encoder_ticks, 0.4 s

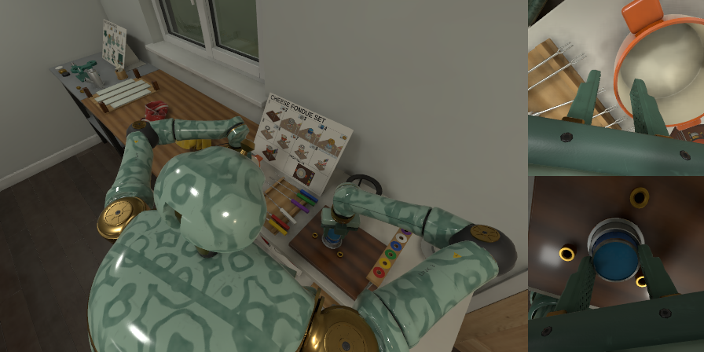R joints 111 40 -118 116 110 -79 77, 439 -174 67, 1 1 -100, 34 -94 -1, 47. L joints 104 46 -101 100 -118 98 -37, 512 236 114, -1 0 -100, 87 50 -1, 34. Torso joints 275. Base. Camera -14 -175 824, 57 34 -75, 47 -88 -4
3308,2505,704,3367,3301,1150,2922,47,3234,2575,897,3183,707,3164,1629,34,275,0,0,2048

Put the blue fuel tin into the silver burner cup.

3295,2503,702,3364,3285,1158,2923,37,3234,2575,897,3183,707,3164,1628,34,275,0,0,2048
